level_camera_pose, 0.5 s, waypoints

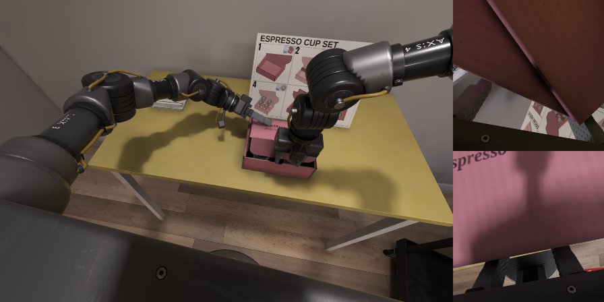R 184 484 305, 1 100 5, 98 0 -19, 50. L 136 493 478, 89 36 -28, -2 64 77, 91. Base. Camera 584, 0 82 57, 100 0 0
R546621326501600505598500481050 L534623370589536472498564577091 B500500500

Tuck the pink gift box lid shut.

R546621326503599514598500480050 L534627369588538472498564577091
